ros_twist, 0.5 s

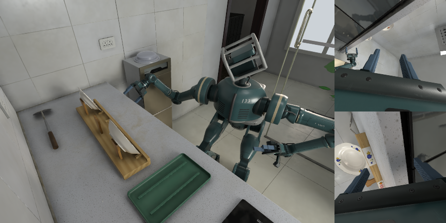R 326 -639 386, 87 -24 -43, -42 11 -90, 110. L 219 202 279, 68 -63 36, 19 63 75, 50. Base. Camera 1087 212 1057, -66 -47 -58, -56 83 -3

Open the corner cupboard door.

right_twist: {linear: {x: 0.064, y: -0.018, z: -0.007}, angular: {x: 0.00, y: 0.00, z: 0.00}}
right_gripper: {position: 0.110}
left_twist: {linear: {x: 0.000, y: 0.000, z: 0.000}, angular: {x: 0.00, y: 0.00, z: 0.00}}
left_gripper: {position: 0.050}
cmd_vel: {linear: {x: 0.000, y: 0.000}, angular: {z: 0.000}}
